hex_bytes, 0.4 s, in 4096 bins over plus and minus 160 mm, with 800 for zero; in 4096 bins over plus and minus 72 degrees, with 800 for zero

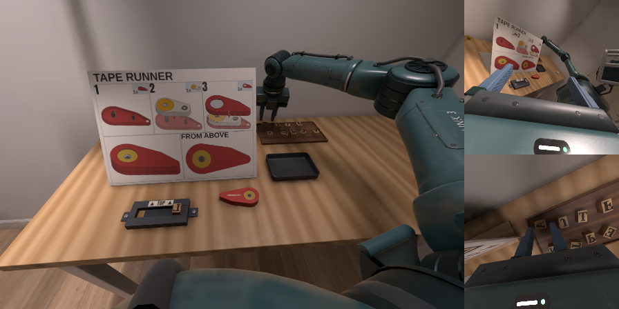R 135 336 594, 2 96 27, 99 1 -10, 33. L -421 65 43, 72 11 68, 65 -44 -62, 110. Base. Head -19 42. Camera 394, 0 67 75, 100 0 0

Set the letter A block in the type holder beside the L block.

80D7FD8067FC7FA7FFB31800800800800800800000800800800800800
